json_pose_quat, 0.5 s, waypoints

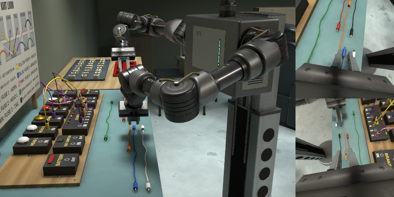R 349 -342 180, 17 61 -77, 96 -27 0, 23. L 410 -87 41, -23 -60 -77, -93 36 0, 20. Base. Camera 883 1103 536, -39 -87 -30, -91 41 -1
{"right": {"position": [0.349, -0.342, 0.180], "rotation": [0.204, -0.749, -0.569, -0.272], "gripper": 0.023}, "left": {"position": [0.410, -0.087, 0.041], "rotation": [0.281, 0.532, -0.776, 0.191], "gripper": 0.020}, "base": [0.000, 0.000, 0.000]}

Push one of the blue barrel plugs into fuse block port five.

{"right": {"position": [0.349, -0.342, 0.181]}, "left": {"position": [0.401, -0.090, 0.020], "rotation": [0.281, 0.532, -0.775, 0.193]}}
